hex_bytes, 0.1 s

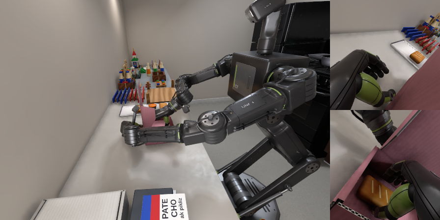R -63 442 671, -25 97 -4, -95 -25 -19, 63, tips 15 8 124, 21 86 125, 4 86 125, -13 86 121, -27 88 110. L -170 425 701, 34 48 81, 92 0 -38, 36, tips 15 -22 124, 21 -73 125, 4 -72 126, -13 -73 121, -28 -74 109. Base. Camera 1312, -2 44 90, 100 5 0

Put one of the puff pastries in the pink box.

83380B7F37AD7FB80A58180080080080080080080080080080080080080180C8008008008008008008009F8800800800800800800800800800800800800800800800800800800
